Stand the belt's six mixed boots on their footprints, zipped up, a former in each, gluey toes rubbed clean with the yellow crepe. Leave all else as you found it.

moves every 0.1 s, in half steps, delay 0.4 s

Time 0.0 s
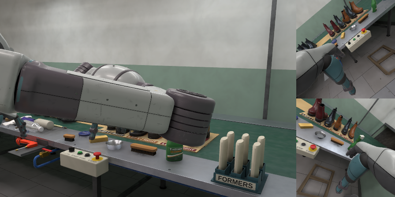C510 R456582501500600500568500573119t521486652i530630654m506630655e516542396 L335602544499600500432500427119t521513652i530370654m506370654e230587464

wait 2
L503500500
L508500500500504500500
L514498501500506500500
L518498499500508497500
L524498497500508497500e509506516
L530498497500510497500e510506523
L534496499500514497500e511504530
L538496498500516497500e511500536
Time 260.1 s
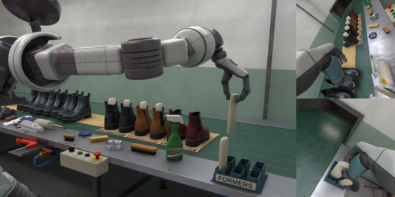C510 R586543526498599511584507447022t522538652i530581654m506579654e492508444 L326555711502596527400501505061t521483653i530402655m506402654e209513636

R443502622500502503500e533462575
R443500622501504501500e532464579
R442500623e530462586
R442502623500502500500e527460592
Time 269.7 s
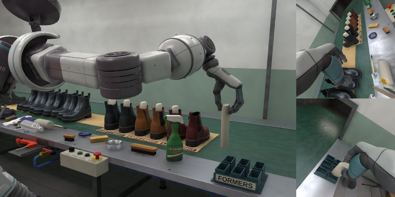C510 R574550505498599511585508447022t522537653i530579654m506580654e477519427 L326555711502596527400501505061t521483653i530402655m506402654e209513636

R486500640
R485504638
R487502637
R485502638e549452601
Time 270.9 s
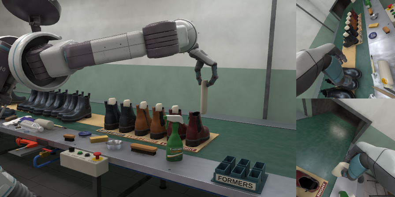C510 R567539583497599510585508447022t522537653i530579654m505580654e508493482 L326555711502596527400500505061t521483653i530402655m506402654e209513636

R494500559
R495500539
R497500524
R500500508501500499500
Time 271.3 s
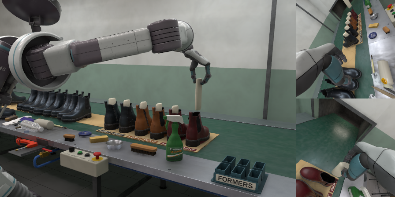C510 R565540606497599510585508447022t522537653i530579654m506580654e511490503 L326555711502596527400500505061t521483653i530402655m506402654e209513636

hold
hold
hold
R500524503499506501500e500500508
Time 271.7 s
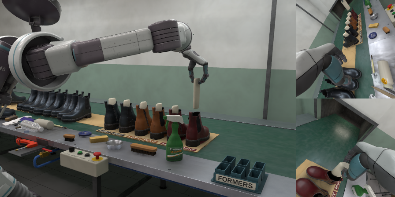C510 R564540612497599511585508447022t522537653i530579654m506580654e512490508 L326555711502596527400501505061t521483653i530402655m506402654e209513636

R498552504497510503500t500511497m501495499
R498584504497508503500
R501602501e507536505
R500614497e507538502
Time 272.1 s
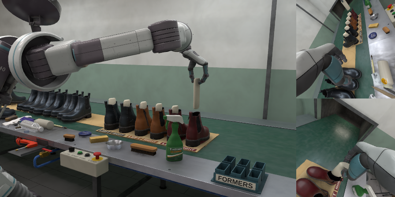C510 R564541611497599511584508446022t522537653i530579654m506580654e512490508 L326555711502596527400501505061t521483653i530402655m506402654e209513636

R500610497
R499596499
R499580499
R500558500
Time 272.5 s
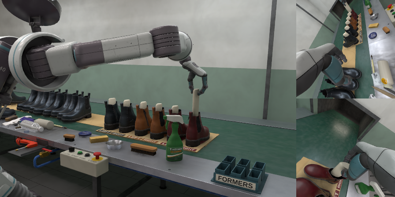C510 R564561612496599509582508443022t521537653i530579654m506580655e513497511 L327555711502596527400501505061t521483653i530402655m506402654e209513636

R501544499e501512504
R501528499
R500516500
R499510499
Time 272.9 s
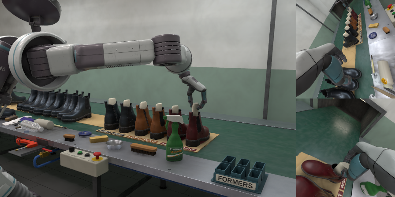C510 R564578612496599510582508443022t521537653i530579654m506580655e514504511 L326555711502596527400501505061t521483653i530402655m506402654e209513636

hold
R501502499
hold
Rt500509498i500495499m500496498
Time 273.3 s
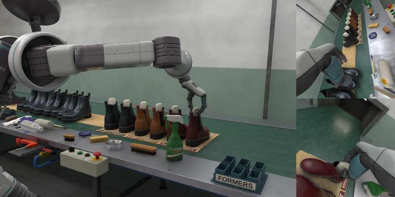C510 R564582612497599510582508443022t521536653i530579654m506580655e514505512 L326555711502596527400501505061t521483653i530402655m506402654e209513636

Rt500503500i500498500m500499500
R501500499t500499500i500501500m500501500
R501498499
Ri500501500m500501500
R500496500t500500499i500501500m500502500
R500490500t500497500i500503500m500503500
R500468500t500492500i500507500m500508500
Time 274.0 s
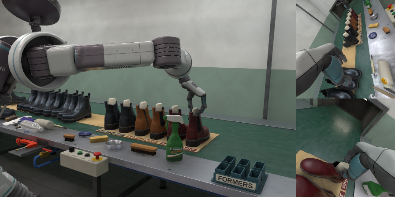C510 R564582612497599510582508443025t522534653i530580654m506581655e514505512 L326555711502596527400501505061t521483653i530402655m506402654e209513636

R497444497t500490501i500511501m500510500
R485424478t500488501i500513501m500512500e497466470
R468418453t500490500i500511500m500510499e493464442
R451426423m500506500e490472412
